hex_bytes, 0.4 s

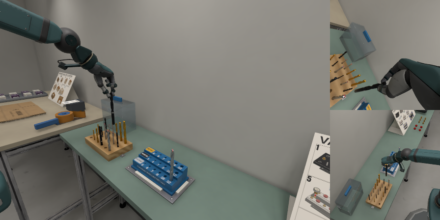R -224 160 649, 26 96 -4, 42 -7 90, 0, tips 16 36 124, 16 58 125, 7 45 64. Base. Camera 460, 1 33 94, 100 -2 0

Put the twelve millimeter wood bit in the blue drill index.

35578E90688A7DBA4CFFF800800800800800800800800800800800800
